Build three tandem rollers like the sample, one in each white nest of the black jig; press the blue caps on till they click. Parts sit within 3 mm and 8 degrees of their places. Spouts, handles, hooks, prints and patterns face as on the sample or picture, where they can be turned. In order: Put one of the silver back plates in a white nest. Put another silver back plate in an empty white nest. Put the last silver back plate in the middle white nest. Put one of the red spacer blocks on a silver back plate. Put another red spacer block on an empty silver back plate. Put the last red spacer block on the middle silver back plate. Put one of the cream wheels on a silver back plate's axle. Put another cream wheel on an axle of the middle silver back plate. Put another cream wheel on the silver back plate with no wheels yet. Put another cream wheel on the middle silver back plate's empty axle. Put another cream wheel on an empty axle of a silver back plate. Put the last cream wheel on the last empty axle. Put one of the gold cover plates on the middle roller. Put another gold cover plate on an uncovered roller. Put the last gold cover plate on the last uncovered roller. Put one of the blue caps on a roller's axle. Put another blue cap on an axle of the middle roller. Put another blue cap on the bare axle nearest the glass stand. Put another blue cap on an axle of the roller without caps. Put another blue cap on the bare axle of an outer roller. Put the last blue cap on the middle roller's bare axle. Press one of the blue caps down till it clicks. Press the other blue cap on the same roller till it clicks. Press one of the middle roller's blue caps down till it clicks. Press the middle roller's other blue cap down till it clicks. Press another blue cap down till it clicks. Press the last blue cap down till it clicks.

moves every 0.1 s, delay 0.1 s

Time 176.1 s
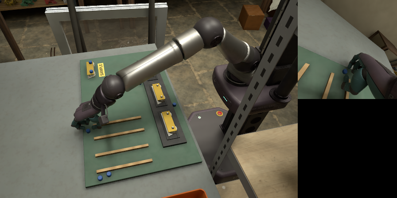C548 R445679368500600500400500495011t517528606i518565607m507543573r490540566l479539559e549600409

R499509500t500501501i500499501m500500502r500500501l500500501
R500507501t500501500i500498500m500500501
Rt500499501i500501501
R501502501t500501499i500498499m500500499r500500499l501500500
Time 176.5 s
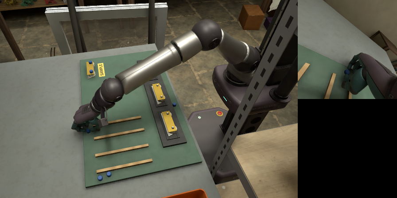C548 R444682368500600500400500495008t517530606i518564607m506543574r490540565l479539559e548602408

Rt500501500i500500501m500501500r500500501
Rt500501500
Ri500500501r500500501
Rm500500501
Rt500504500i500495500
R500501501t500505500
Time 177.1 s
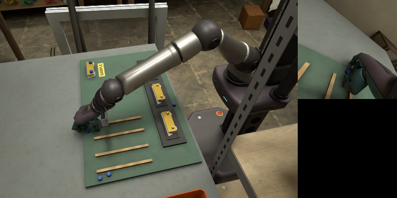C548 R444683368500600500400500495007t517531606i518563608m506544574r490540566l479539559e548602408

hold
Rt500500499i500499499r500500499
Rt501502498i501497498m500500497r500500497l500500498
hold
